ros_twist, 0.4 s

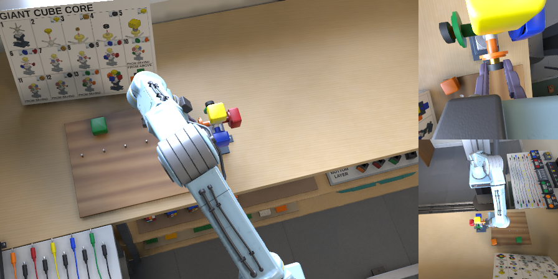R 613 55 150, -21 -56 -80, -97 2 24, 24. Base. Camera 82 234 1336, 36 -16 -92, -28 -96 6

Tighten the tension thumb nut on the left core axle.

twist: {linear: {x: -0.001, y: -0.001, z: 0.007}, angular: {x: 0.00, y: -0.60, z: 0.00}}
gripper: {position: 0.011}
cmd_vel: {linear: {x: 0.000, y: 0.000}, angular: {z: 0.000}}
